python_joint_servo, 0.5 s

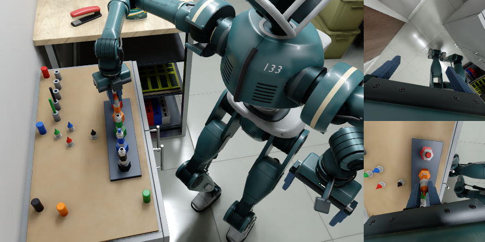R joints 88 83 -90 126 -91 89 147, 342 -347 134, 0 0 -100, -97 25 0, 18. L joints -2 110 22 130 -61 92 -136, 298 320 277, 0 0 -100, 0 -100 0, 110. Torso joints 376. Base. Camera 751 322 939, -48 -43 -77, -70 71 4
right.servo_j([1.532, 1.451, -1.562, 2.191, -1.595, 1.549, 2.565])
right.gripper.move(0.018)
left.servo_j([-0.028, 1.928, 0.387, 2.262, -1.071, 1.600, -2.367])
left.gripper.move(0.110)
torso.move(0.376)
base.move(0.000, 0.000, 0.000)

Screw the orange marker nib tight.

right.servo_j([1.532, 1.452, -1.562, 2.191, -1.595, 1.549, 2.574])
right.gripper.move(0.032)
